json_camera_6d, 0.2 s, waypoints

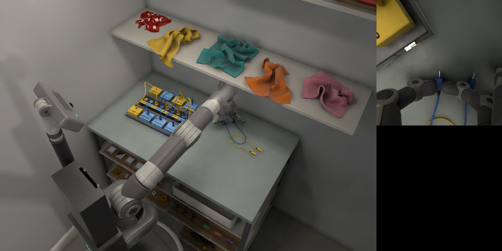R 205 -13 1860, 1 64 77, 92 -31 25, 5, tips 0 -15 156, 30 108 170, 0 13 159, -30 109 170. Base. Camera 1381, 0 -67 -74
{"arm": {"position": [0.205, -0.013, 1.860], "rotation": [-0.402, -0.703, 0.586, 0.916, -0.315, 0.250], "gripper": 0.005, "thumb": [0.000, -0.015, 0.156], "index": [0.030, 0.108, 0.170], "middle": [0.000, 0.013, 0.159], "ring": [-0.030, 0.109, 0.170]}, "base": [0.000, 0.000, 0.000]}

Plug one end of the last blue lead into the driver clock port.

{"arm": {"position": [0.195, -0.010, 1.839], "rotation": [-0.400, -0.706, 0.585, 0.917, -0.303, 0.261], "gripper": 0.000, "thumb": [0.000, -0.004, 0.150], "index": [0.030, 0.108, 0.171], "middle": [0.000, -0.007, 0.148], "ring": [-0.030, 0.108, 0.170]}, "base": [0.000, 0.000, 0.001]}
